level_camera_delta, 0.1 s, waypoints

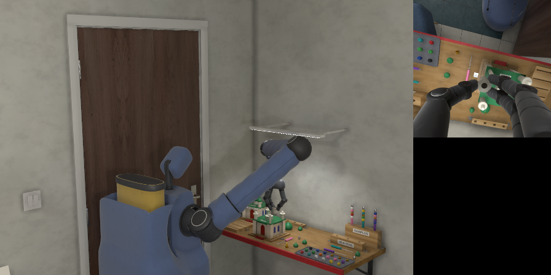R 377 851 2824, -1 100 0, -79 -1 61, 16, tips 0 -18 176, 15 21 178, -15 20 178. Base. Camera 1049, 0 16 99, 100 1 0

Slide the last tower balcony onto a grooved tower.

R476505507502500503486t500513494i500488496m500490496 B500500500
